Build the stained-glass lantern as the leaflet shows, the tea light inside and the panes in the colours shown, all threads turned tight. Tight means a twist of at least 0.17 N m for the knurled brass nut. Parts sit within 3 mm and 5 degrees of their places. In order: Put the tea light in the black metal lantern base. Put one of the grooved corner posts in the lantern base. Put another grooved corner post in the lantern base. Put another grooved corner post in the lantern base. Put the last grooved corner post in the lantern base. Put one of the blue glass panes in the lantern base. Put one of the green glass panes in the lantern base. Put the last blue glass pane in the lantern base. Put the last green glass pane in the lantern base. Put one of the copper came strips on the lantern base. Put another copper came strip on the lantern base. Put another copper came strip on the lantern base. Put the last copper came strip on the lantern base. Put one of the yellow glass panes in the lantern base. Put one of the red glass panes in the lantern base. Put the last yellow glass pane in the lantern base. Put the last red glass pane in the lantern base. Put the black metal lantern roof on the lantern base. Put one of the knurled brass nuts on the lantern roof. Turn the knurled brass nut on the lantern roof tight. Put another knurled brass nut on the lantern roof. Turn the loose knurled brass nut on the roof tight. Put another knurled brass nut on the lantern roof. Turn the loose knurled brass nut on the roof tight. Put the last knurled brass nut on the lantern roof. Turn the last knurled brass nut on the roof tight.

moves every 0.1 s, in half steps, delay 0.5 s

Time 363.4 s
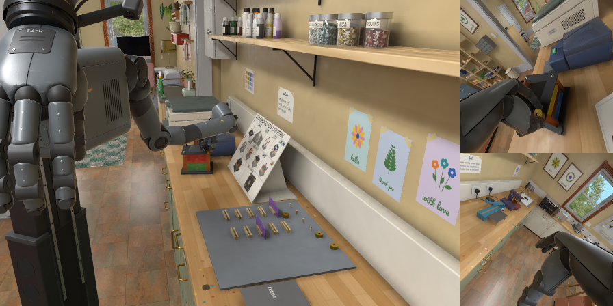C519 R459528333500600500518500402096t517487622i529606623m506607625r482607621e367499369 L476632657500600500566500425014t517469624i525438625m506438624r487459557e428591574

L498498502500502498500
L500498502500516498500
L500498500502532500500
L500498500502540500500
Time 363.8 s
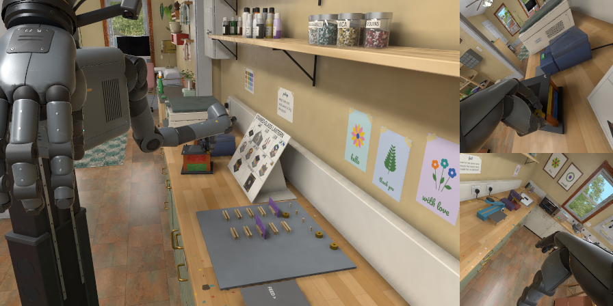C519 R459528333500600500518500402096t517487622i529606623m506607625r482607621e367499369 L476632657499600500558500418014t517469624i525438625m506438624r487458557e425592574

L500498500500538500500
L500498500500524500500
hold
hold
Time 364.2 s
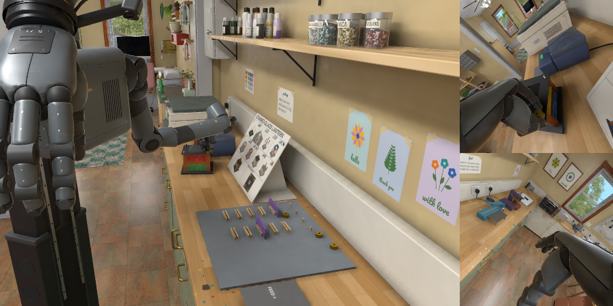C519 R459528333500600500518500402096t517487622i529606623m506607625r482607621e367499369 L476632657500600500551500414014t517469624i525438625m506438624r487458557e421592573

hold
hold
hold
hold
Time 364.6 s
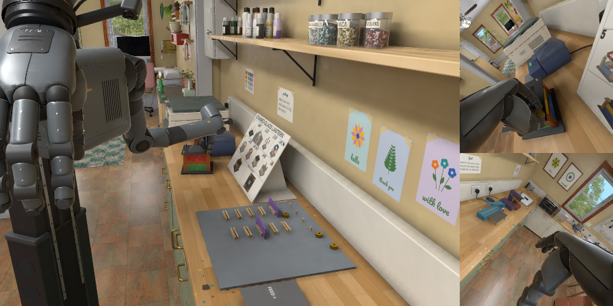C519 R459528333500600500518500402096t517487622i529606623m506607625r482607621e367499369 L475632657500600500531500405014t518469624i525438625m506438624r487458557e416592573

L500498502500518500500e478494507
L500498500500534500500t502470488i499516495r500499499
L500498500500540500500
L500500500500538500500
L500500500500524498500
hold
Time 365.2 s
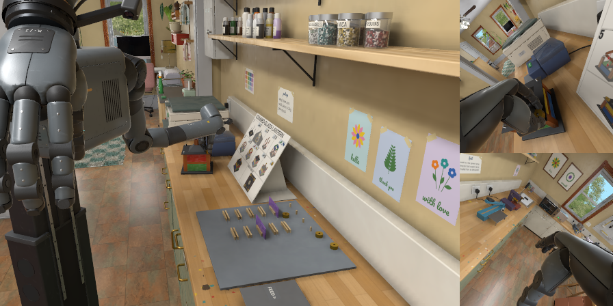C519 R459528333500600500518500402096t517487622i529606623m506607625r482607621e367499369 L475632657499600500523500403014t518469624i525438625m506438624r487458557e414592573

L502500500500502500500
hold
hold
hold
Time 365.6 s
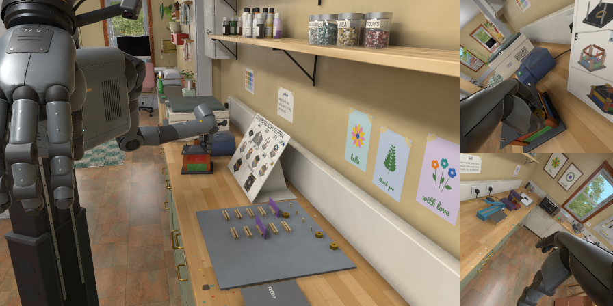C519 R459528333500600500518500402096t517487622i529606623m506607625r482607621e367499369 L475632657500600501503501400014t517469624i525437625m506438624r486457556e407590574

L502500500500518500500
L502500500500534500500
L500500500498540500500
L502500500498538500500
R500500500 L502500500500524500500
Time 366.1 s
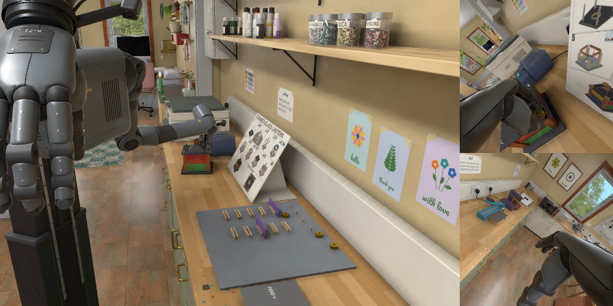C519 R459528333500600500518500402096t517487622i529606623m506607625r482607621e367499369 L475632657500600501502501400014t517469624i525437625m506438624r486457556e407590573

L502500500500510498500
hold
hold
L504500500500500500500
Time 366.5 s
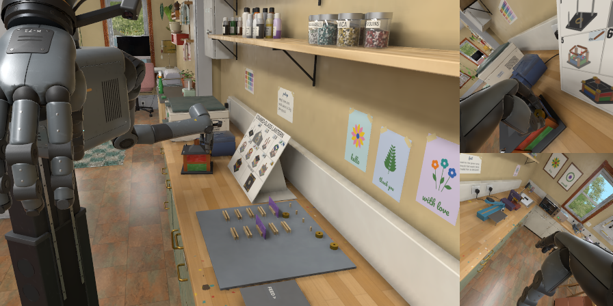C519 R459528333500600500518500402096t517487622i529606623m506607625r482607621e367499369 L475632657500600500477500403014t517469624i525438625m506438624r486457556e400588575

hold
Lt501471488i499516494
hold
L504500500500502500500
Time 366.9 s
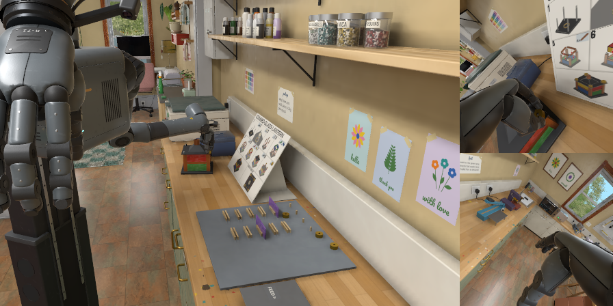C519 R458528333500600500518500402096t517487622i529606623m506607625r482607621e367498369 L475632657500600501473501404014t517469624i525437625m506438624r486457556e399587575

L504500500500516500500
L504500498500530500500e471478516
R502500502 L502500498498538500500
L502500500498540500500
L504500498500528498500
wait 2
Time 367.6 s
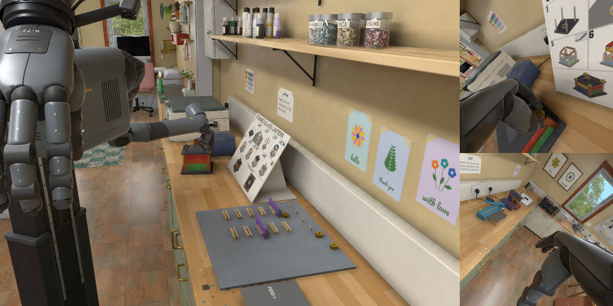C519 R458528333500600500518500402096t517487622i529606623m506607625r482607621e367498369 L475632657500600501466501406014t517469624i525438625m506438624r486457556e396585577

hold
hold
hold
hold
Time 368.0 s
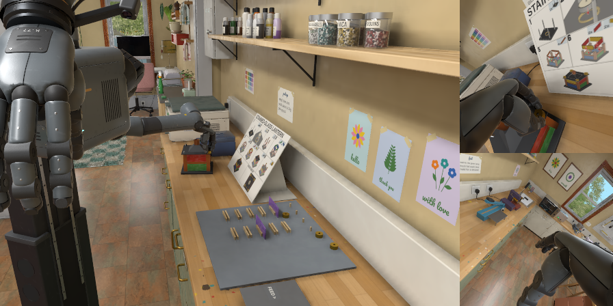C519 R458528333500600500518500402096t517487622i529606623m506607625r482607621e367499369 L475632657500600501446501416014t518469624i525437625m506438624r486457556e392581579

hold
L504500498498518500500
L504500498498534500500
L504500498500540500500t499471488
L504500498500538500500
L504500498500526500500
hold
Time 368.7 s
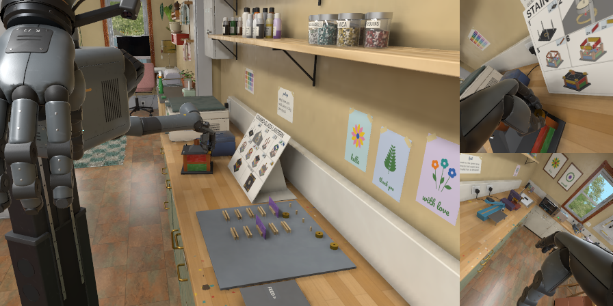C519 R458528333500600500518500402096t517487622i529606623m506607625r482607621e367498369 L475632657500600501445501417014t518469624i525437625m506438624r486457556e391580580

L504498496
hold
hold
L502500498498518500500
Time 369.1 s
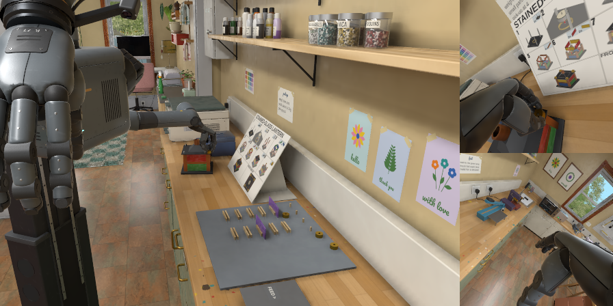C519 R458528333500600500518500402096t517487622i529606623m506607625r482607621e367498369 L475632657500600501425501434014t518469624i525437625m506439624r486457556e388574584

L502500498498534500500
L502500498498542500500
L502500498500540500500t497472488
L504498496500526500500
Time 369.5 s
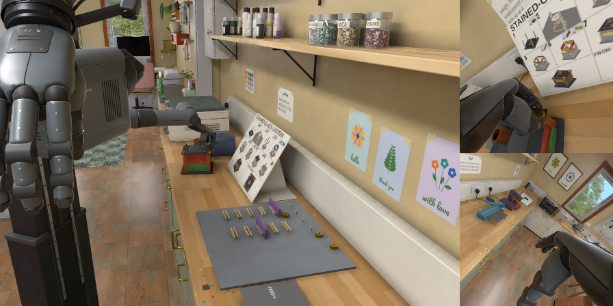C519 R458528334500600500518500402096t517487622i529606623m506607625r482607621e367499369 L475632657500600501424501435014t518468624i525437625m506439624r486457556e388574584

hold
hold
hold
hold
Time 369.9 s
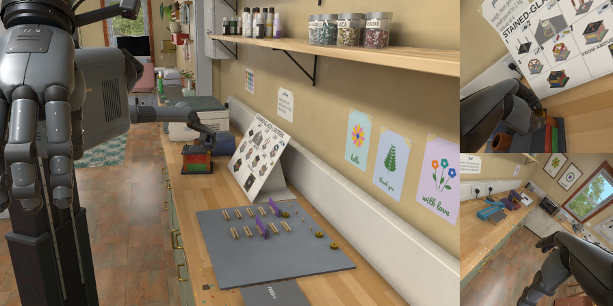C519 R458528333500600500518500402096t517487622i529606623m506607625r482607621e367498369 L474632657500600500411500454014t519468624i525436625m506439624r486457556e387567590

hold
hold
hold
L504498496498520500500t495472489i499518494
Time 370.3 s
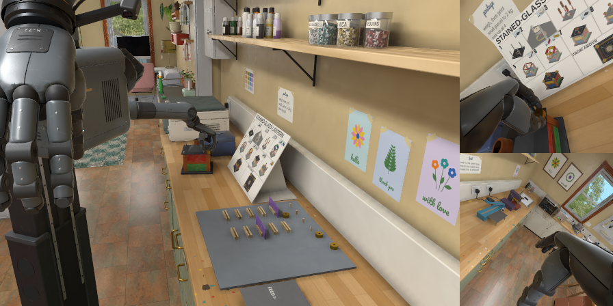C519 R458528334500600500518500402096t517487622i529606623m506607625r482607621e367499369 L474632657500600501409500460014t519469624i525436625m506439624r486457556e387566591

L502498496498536500500
L502498494498542500500
L504498494500540500500
R502502496 L504498492498528500500
Lt507475491i499519493m500508496
hold
Lt513477491m500506497
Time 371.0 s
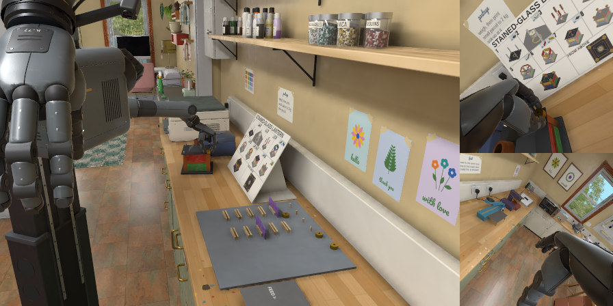C519 R458528334500600500518500402096t517487622i529606623m506607625r482607621e367499369 L474632658500600501403500474015t518469624i525436625m506439624r486457556e388563594

L499500488500504500500
L499500488500518500500
L499500488498532502500
L499502490498538502500
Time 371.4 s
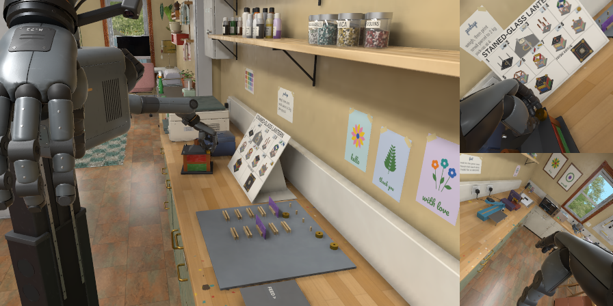C519 R459527334500600500518500402096t517487622i529606623m506607625r482607621e367499369 L475632658501600500401501489003t506461621i525438625m506446621r486457556e391563595

L497502490498538502500
L495506492496526502500i499517494m500507497
L495506490496510502500t510479491
L495508490
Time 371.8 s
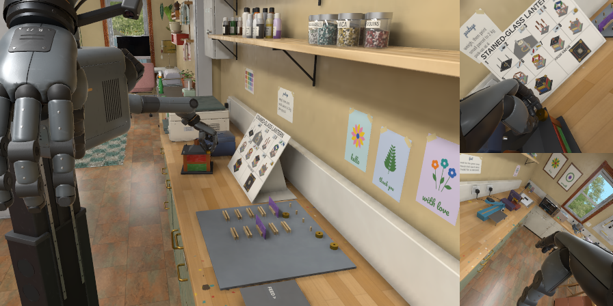C519 R459527334500600500518500402096t517487622i529606623m506607625r482607621e367499369 L475632658501600501400501497001t507459620i525437625m506447621r486457556e393562597

Lt510477490
Lt508483493i499512496m500505498
L495508492498498502500t503494498i500504499m500502499
L493508492498496502500t500501500i500499500m500499500
